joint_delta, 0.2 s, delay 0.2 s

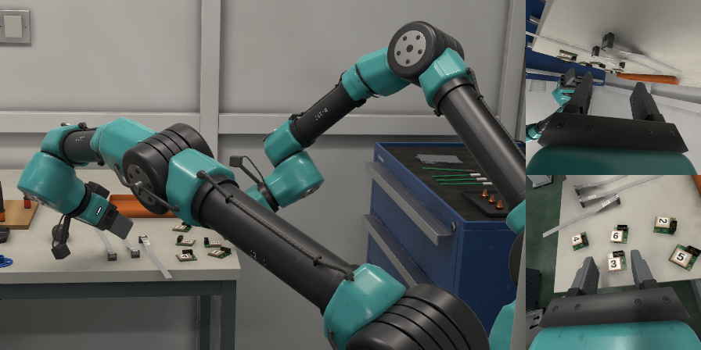R joints 5 45 89 68 30 62, 724 -176 44, 53 64 -55, 77 -64 -1, 52. L joints -7 70 36 33 74 87, 827 31 67, -2 -79 -61, 100 -2 -1, 60. Camera -439 1004 606, 64 -72 -26, -74 -67 3

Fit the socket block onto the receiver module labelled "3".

R502506494507504494500 L500499503501498500500
